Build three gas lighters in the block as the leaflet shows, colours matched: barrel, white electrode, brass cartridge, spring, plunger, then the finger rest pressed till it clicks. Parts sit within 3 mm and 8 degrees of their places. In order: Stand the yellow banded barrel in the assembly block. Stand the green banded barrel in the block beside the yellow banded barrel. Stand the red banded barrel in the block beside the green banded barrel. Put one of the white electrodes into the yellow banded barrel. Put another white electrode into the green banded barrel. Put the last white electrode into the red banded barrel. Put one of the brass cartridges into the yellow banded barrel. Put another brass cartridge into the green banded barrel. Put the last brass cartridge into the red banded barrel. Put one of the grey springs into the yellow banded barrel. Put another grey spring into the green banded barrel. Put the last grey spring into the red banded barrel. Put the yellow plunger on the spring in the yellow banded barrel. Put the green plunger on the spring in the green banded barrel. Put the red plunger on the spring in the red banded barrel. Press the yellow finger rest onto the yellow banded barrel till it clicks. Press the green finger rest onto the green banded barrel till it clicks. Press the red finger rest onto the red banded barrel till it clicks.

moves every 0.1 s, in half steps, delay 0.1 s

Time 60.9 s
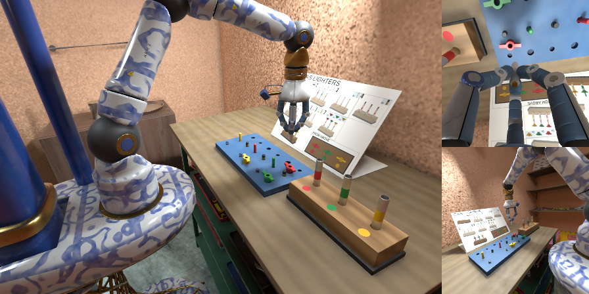C527 R548569410501600500528500596007t500488646i509505646m489506646e470483404

R526466402
R526470404
R523478411499500498500
R520490420
R515506442e519508492
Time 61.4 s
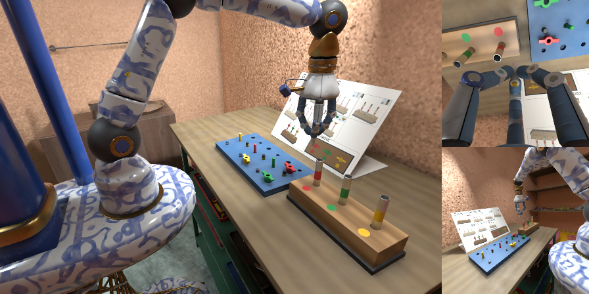C527 R555561385501600500528500596007t500488646i509505646m489506646e475481394

R510518467e516510502
R505516485
hold
Rt500509495i489493493
hold
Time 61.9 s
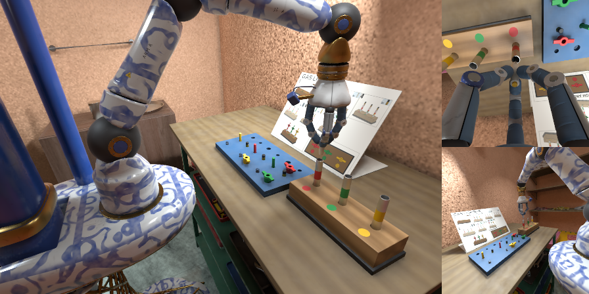C527 R556564378501600500528500596007t500488646i509505646m489506646e478483393

hold
hold
R501508502
R501516502
R501516502
R500512500
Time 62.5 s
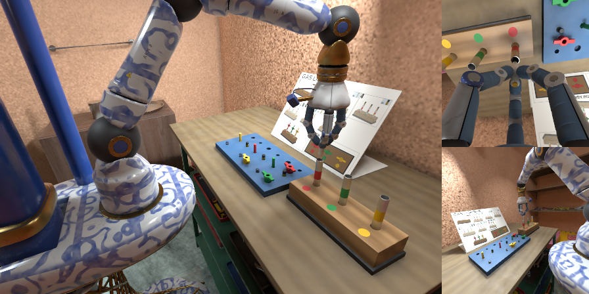C527 R557566379501600499528500596007t500489646i509505646m489506646e478483393

R500510500
R498510501
R498510501
R500510500
R502512499
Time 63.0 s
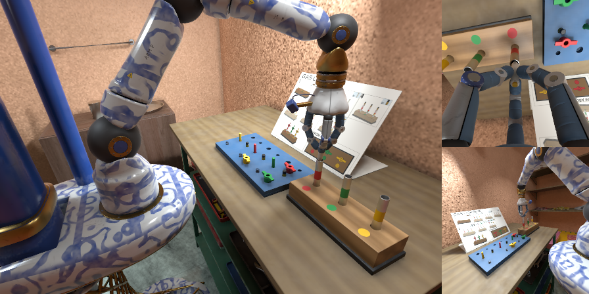C527 R556569379501600499528500596007t500489646i509505646m489506646e479484394

R499516498
R499520498
R500520500
R500514500
R500508500
